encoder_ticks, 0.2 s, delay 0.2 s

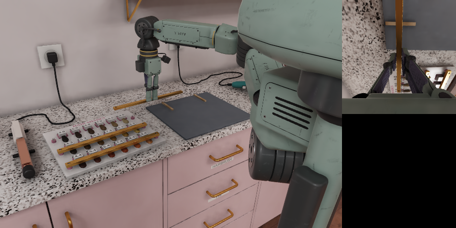R joints 45 109 -93 74 -71 92 121, 821 -75 73, -1 0 -100, -100 4 1, 12. Torso joints 564. Base. Camera 0 416 476, 73 -52 -45, -58 -82 1
2564,3283,988,2894,1238,3099,3428,12,564,0,0,2048

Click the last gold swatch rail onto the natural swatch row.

2486,3288,998,2948,1244,3087,3552,0,565,0,0,2048
